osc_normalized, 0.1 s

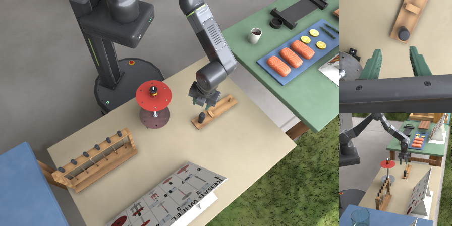R 571 -328 172, 0 8 -100, 100 -9 -1, 46. Base. Camera 587 -812 1000, -13 43 -89, 93 36 3

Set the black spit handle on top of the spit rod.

[0.036, 0.010, -0.092, -0.040, 0.003, 0.078, 0.16, 0.000, 0.000, 0.000]
